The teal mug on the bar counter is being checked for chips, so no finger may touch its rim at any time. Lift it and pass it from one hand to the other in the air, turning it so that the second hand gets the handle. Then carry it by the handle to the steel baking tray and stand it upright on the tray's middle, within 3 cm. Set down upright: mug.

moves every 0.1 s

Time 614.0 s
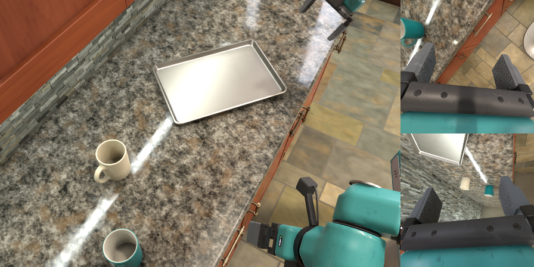C556 R576657442446583484565528429094 L537675306466583544592539499094

hold
L493502503502498501500
L483505507506495502500
L471508513511489504500
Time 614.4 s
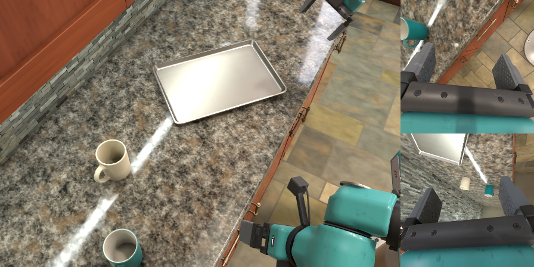C556 R576657442446583484565528429094 L532676308461580546591541507094

L462509519517483507500
L459509522519479511500
L461507521519477513500
L466505518517476514500
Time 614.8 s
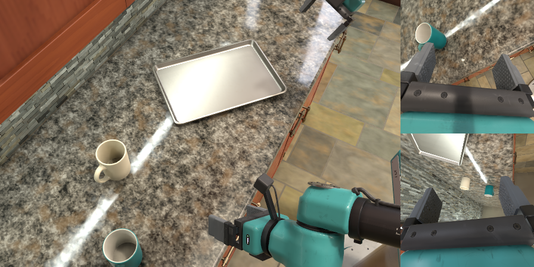C556 R576657442446583484565528429094 L515680317434558549575547546094

L470504514514476513500
L472503514511476512500
L472504513510475511500
L472505513510474510500
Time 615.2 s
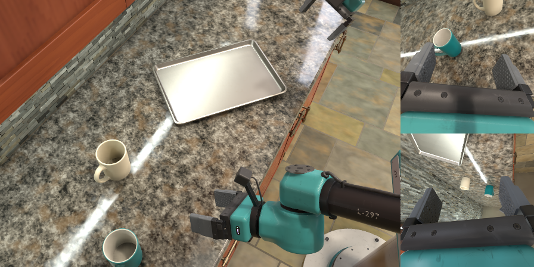C556 R576657442446583484565528429094 L502682322411537527544548576094

L472505512510473508500
L473506512509473507500
L473507511508474507500
L474507510508474507500
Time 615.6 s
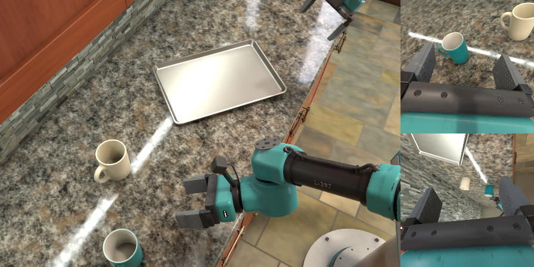C556 R576657442446583484565528429094 L490684327404526494505539592094

L476507509507474507500
L476507509507473506500
L476508506507473506500
L477509504508474506500
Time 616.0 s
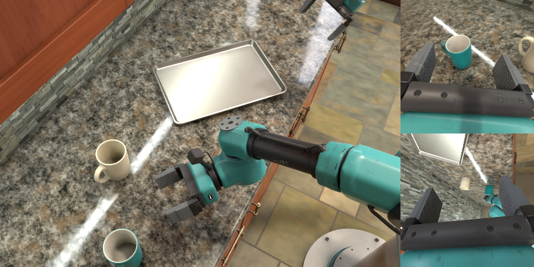C556 R576657442446583484565528429094 L479688330411519458464528589094

L477511504508474506500
L477512501509474506500
L477514497510474506500
L480514492510476506500
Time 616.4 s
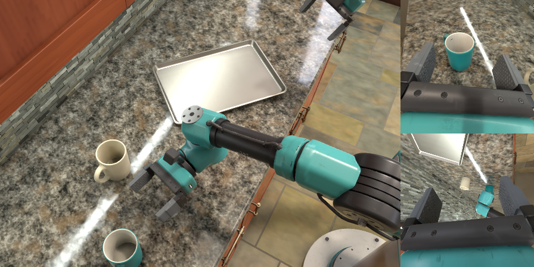C556 R576657442446583484565528429094 L469693329432521429430512570094

L484514489509480506500
L488511488507484505500
L492509490505489503500
L495505494503493502500
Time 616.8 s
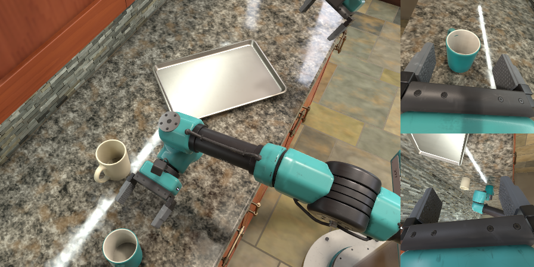C556 R576657442446583484565528429094 L465698324448525418416500554094

L498502497
hold
hold
L500501500
L499509497
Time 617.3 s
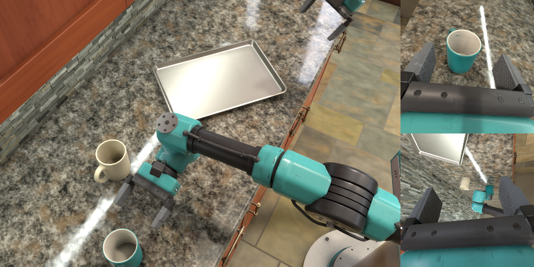C556 R576657442446583484565528429094 L464698324449525418415500553094

L497520494
L493532489
L491539484500501500500
L488535479501501499500
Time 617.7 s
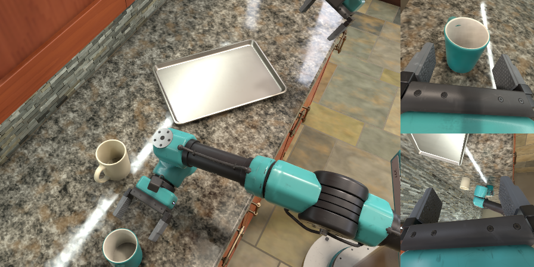C556 R576657442446583484565528429094 L462711319449525418415500553094

L486525477
L487514479
L489508483
L492503487
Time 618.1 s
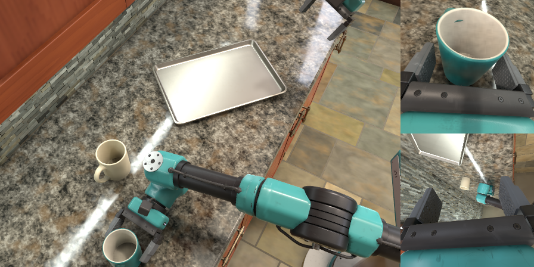C556 R576657442446583484565528429094 L457719310448526418415500553094

L494502491
L497500495
L499500498
hold
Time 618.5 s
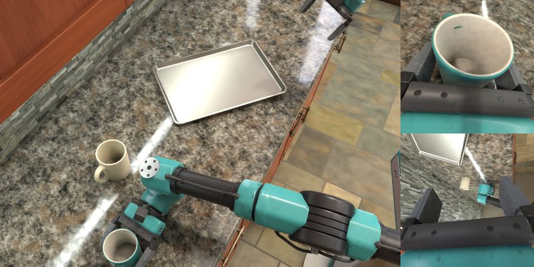C556 R576657442446583484565528429094 L455719308448526418415500553094

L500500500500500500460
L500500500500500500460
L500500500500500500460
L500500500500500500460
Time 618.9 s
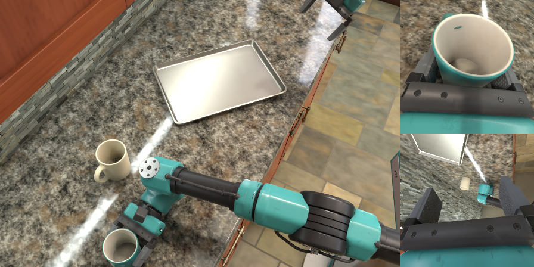C556 R576657442446583484565528429094 L455719307448526418415500553078

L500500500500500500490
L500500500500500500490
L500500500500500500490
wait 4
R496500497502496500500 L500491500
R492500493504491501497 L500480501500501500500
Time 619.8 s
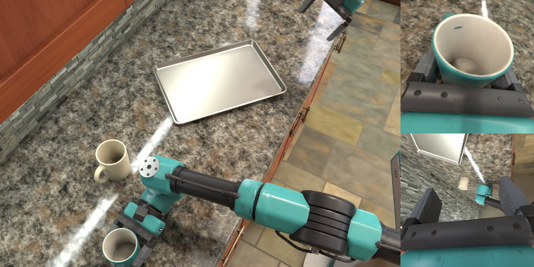C556 R574657441447583483568530433094 L455717308448526418416500554078

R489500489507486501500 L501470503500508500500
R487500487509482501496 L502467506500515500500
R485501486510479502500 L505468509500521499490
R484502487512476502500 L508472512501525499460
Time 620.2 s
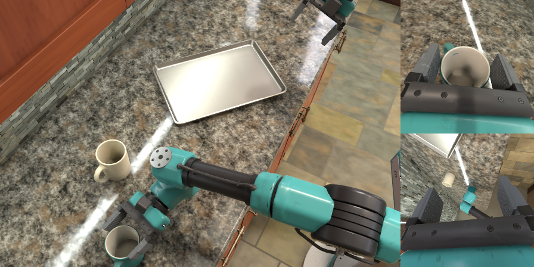C556 R569658436450584480583539460089 L456703311429526434432501573081

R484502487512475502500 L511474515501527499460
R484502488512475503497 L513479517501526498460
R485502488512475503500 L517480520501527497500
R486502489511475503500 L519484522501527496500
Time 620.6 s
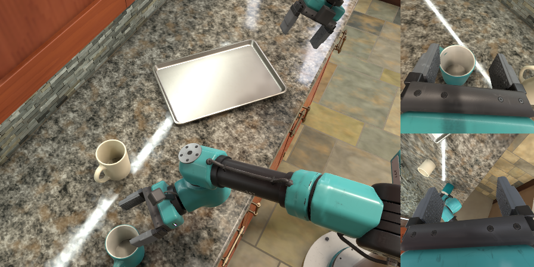C556 R562659430455586478588547501086 L463694319410529467466501594081

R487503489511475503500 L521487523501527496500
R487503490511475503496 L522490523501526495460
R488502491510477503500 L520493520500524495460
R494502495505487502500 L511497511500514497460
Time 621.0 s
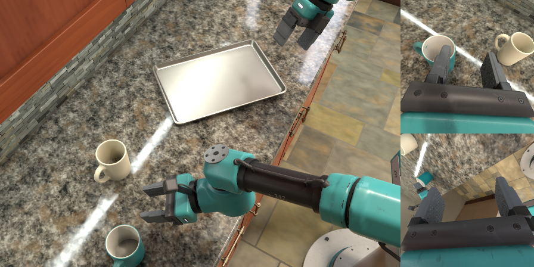C556 R557660426459588476579547538082 L472690328407536501502502600047

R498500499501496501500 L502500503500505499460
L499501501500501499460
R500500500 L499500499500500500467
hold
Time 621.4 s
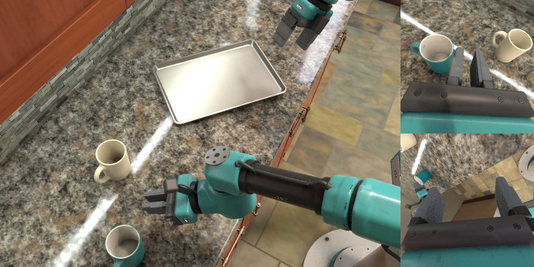C556 R557660426459588475579548539082 L471690328407536503503502600011

L500500500
hold
L500500500500500500540
L498500499500496501540
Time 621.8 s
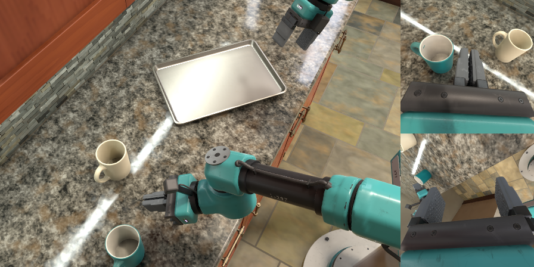C556 R557660426459588475579548539082 L471690328407536502503502600008

L495501498500491502540
L493504497499486502540
L493507495498481503540
L494510495498477504540
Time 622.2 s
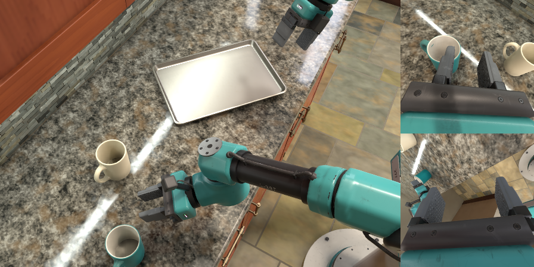C556 R557660426459588475579548539082 L469692326408532479479503598044

L496512495499475504540
L497512496499473503540
L499512496499473503537
L500512496499475503500
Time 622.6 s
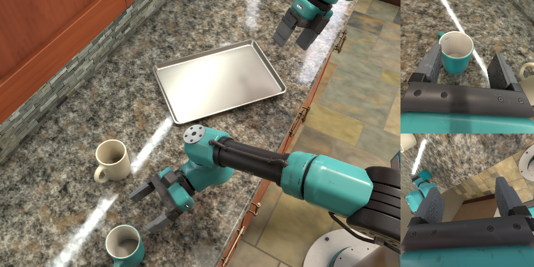C556 R557660426459588475579548539082 L468697324421527444443502582080

L501510497499478503500
L501507498500483503500
L500505499500489502500
L500503499500494501500
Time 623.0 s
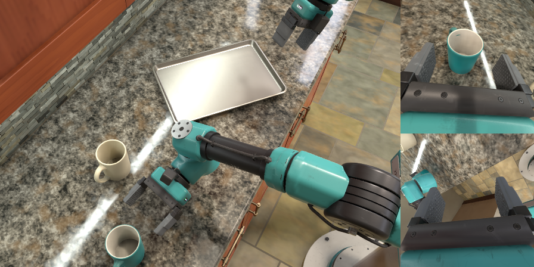C556 R557660426459588475579548539082 L468700323435524428426500567094

hold
hold
L498509498
L495519495
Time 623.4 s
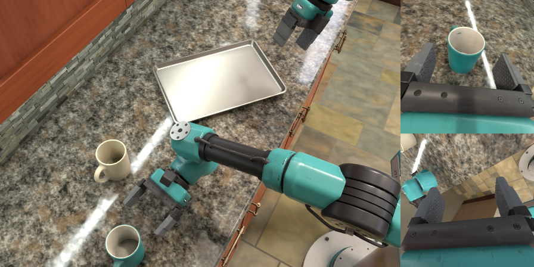C556 R557660426459588475579548539082 L467703323435524428425500567094

L492530491
L488536488501501500500
L484533484
L483521481
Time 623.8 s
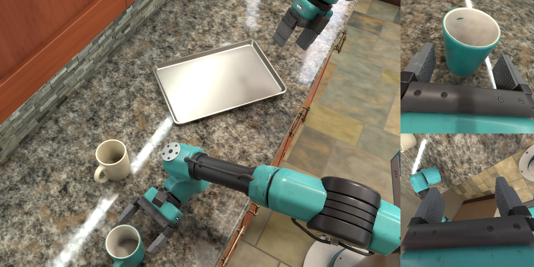C556 R557660426459588475579548539082 L462716317435525428426500567094

L484512483
L487507486
L490503489
L493501492
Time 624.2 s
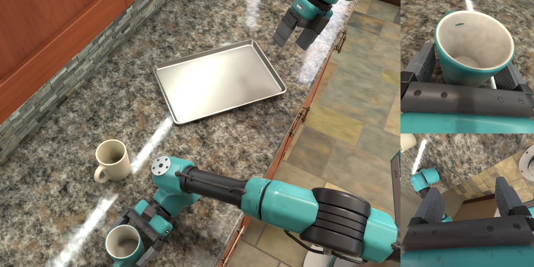C556 R557660426459588475579548539082 L456719310435525428426500567094

L496500497
hold
hold
L500500500500500500460
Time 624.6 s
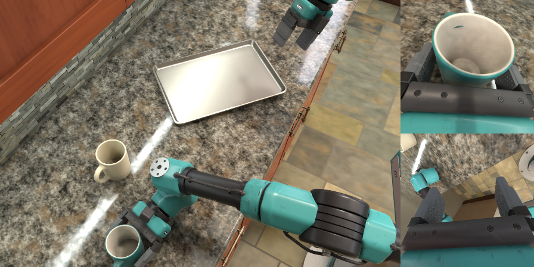C556 R557660426459588475579548539082 L456719310435525428426500567092

L500500500500500500460
L500500500500500500460
L500500500500500500460
L500500500500500500490
L500500500500500500490
L500500500500500500490
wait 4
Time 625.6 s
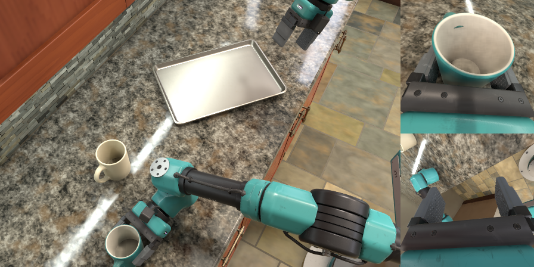C556 R557660426459588475579548539082 L456719310435525428426500567078

R499500498501497500500 L501490500
R497500497502494501497 L501479501500501500500
R496500496503492502500 L502469503501508499500
R495500495504490502500 L503465507501516499500
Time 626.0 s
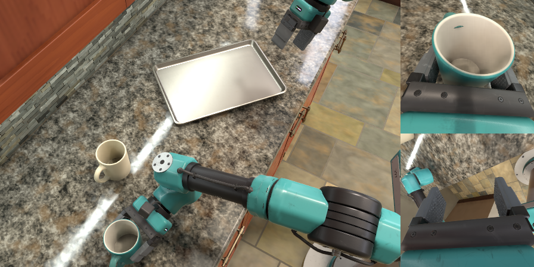C556 R555660425460588475574548548079 L456710311429526434432500573078

R494500493505487502500 L506464510500522499500
R492501492506484502500 L510468515500526498500
R491501491507482503500 L515471517501527498500
R491502491507481503497 L519475520501527497500
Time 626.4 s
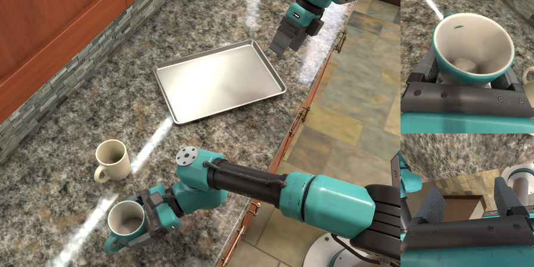C556 R552660421463589473557544569079 L462696318411529466465501594078

R490503491507481503500 L521481523501527496500
R490503491507481503500 L523485524501527495500
R490504491507481503500 L524489524500527494500
R491503492506481503500 L522493522499526494500
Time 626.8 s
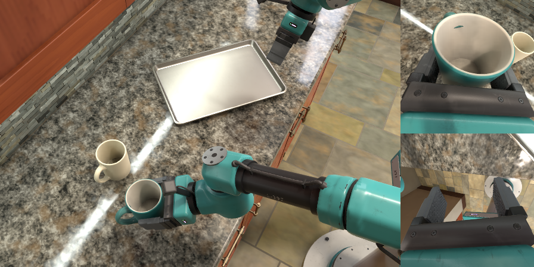C556 R548661417467590473532538587076 L471691329407537504505501600078

R492503493505484503500 L513499515499522495500
R494503494504488502500 L505503507500518495500
R495503495504489502497 L501505504500517495500
R494504495504487502500 L501501504500518498500
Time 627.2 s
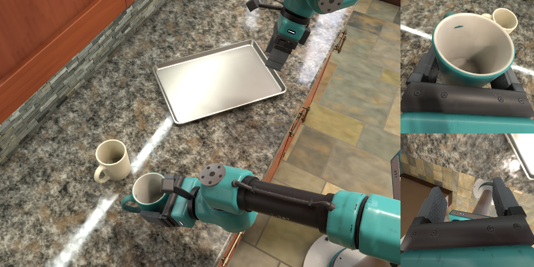C556 R545663414469591472512533594073 L474692333415543529532500595078

R492504493505485502500 L503496505501521501500
R492505493505483503500 L506494506502524502500
R492506492505481503500 L510493508504525503500
R491506492505481503500 L515492513505526505500
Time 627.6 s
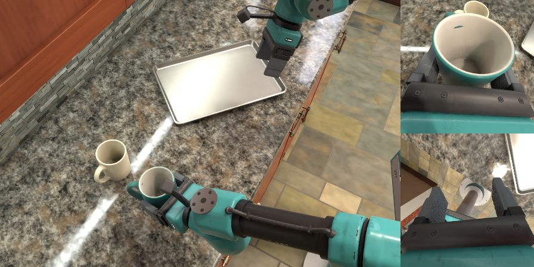C556 R541665411473592471485525596073 L478690336429539559564499577078

R492506491505481503500 L521494517504526505500
R492507491505480503497 L525496521504526504500
R492507492505480503500 L527497523504526502500
R492508492504480503500 L529498523503526502500
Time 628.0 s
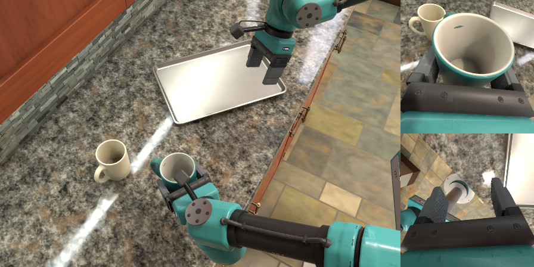C556 R538668407478593471455517588070 L490688346456532584589499546078

R493508492504481503500 L529499522503526502500
R493508492504481503500 L528500521503526501500
R494508492504481502500 L527502520502526500500
R494508492504480502497 L528502520502527500500
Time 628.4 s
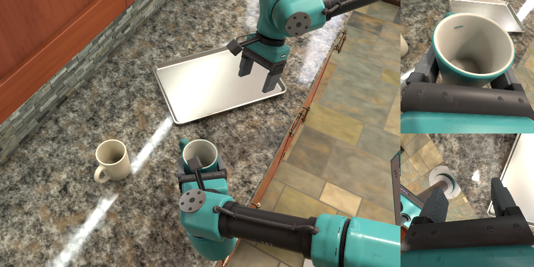C556 R535672404483594470431510572070 L502688355492528596600499509078

R494510491503480503500 L527503520502527500500
R495510491503480503500 L527503519501527501500
R496509491503480502500 L526503517501526500500
R496508492502481502500 L526504517501526500500
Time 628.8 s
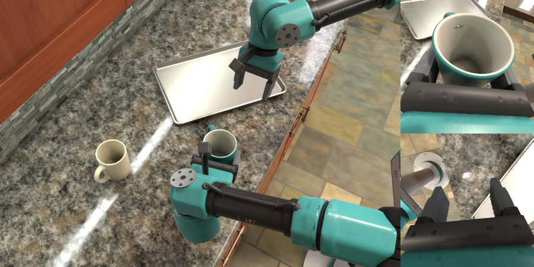C556 R533676400488595470412504547067 L514689363530527592595500469078

R497509493502483502500 L526505517501526500500
R498508494502485502500 L524505516501525500500
R499505495501488502497 L522505514501522499500
R499504496500491501500 L518504511500518499500
